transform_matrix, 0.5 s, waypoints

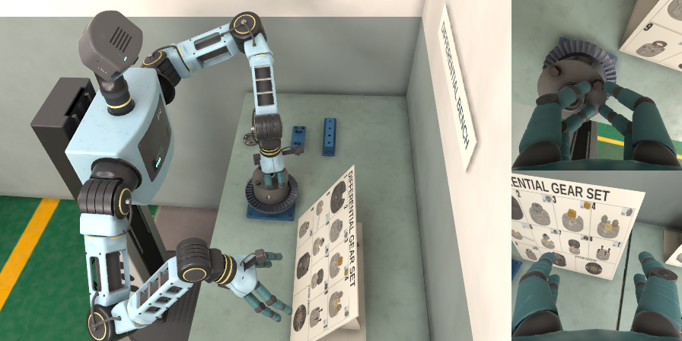R 469 -340 260, 69 19 -70, 27 -96 0, 112, tips 18 -66 131, 19 65 131, -19 65 132, -19 -66 131. L 408 55 141, 0 0 -100, 31 -95 0, 16, tips 19 16 130, 19 -16 131, -19 -9 129, -19 10 128. Base. Camera 576 -836 1223, -16 64 -75, 99 14 -8
right matrix: 0.677 0.266 0.687 0.469 0.187 -0.964 0.189 -0.340 0.712 0.000 -0.702 0.260; gripper: 0.112; thumb: 0.018 -0.066 0.131; index: 0.019 0.065 0.131; middle: -0.019 0.065 0.132; ring: -0.019 -0.066 0.131
left matrix: 0.952 0.306 0.003 0.408 0.306 -0.952 -0.002 0.055 0.002 0.003 -1.000 0.141; gripper: 0.016; thumb: 0.019 0.016 0.130; index: 0.019 -0.016 0.131; middle: -0.019 -0.009 0.129; ring: -0.019 0.010 0.128
base: 0.000 0.000 0.000

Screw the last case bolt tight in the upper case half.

right matrix: 0.676 0.265 0.688 0.469 0.186 -0.964 0.189 -0.340 0.713 0.000 -0.701 0.260; gripper: 0.111
left matrix: 0.945 0.328 0.001 0.409 0.328 -0.945 0.000 0.056 0.001 0.001 -1.000 0.152; gripper: 0.019; thumb: 0.019 0.018 0.131; index: 0.019 -0.018 0.132; middle: -0.019 -0.018 0.131; ring: -0.019 0.018 0.131
